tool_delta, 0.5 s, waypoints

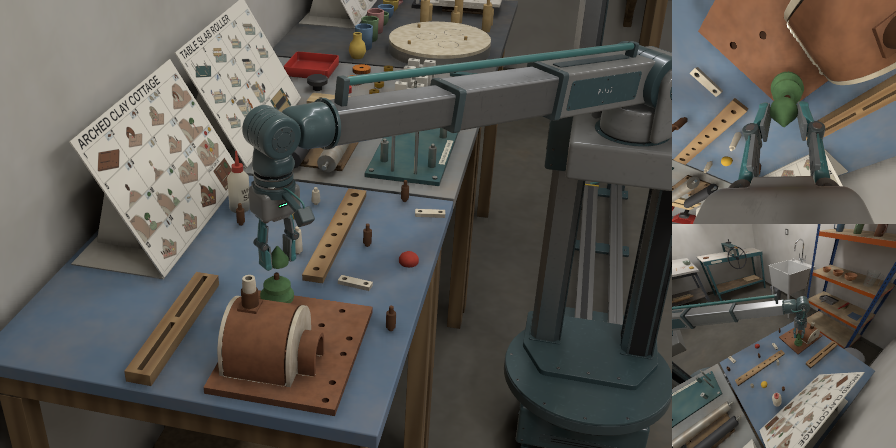R -101 819 1275, 0 100 0, -81 0 -59, 34. Base. Camera 942, 0 51 86, 100 0 0

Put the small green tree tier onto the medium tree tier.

R501503509500500500466
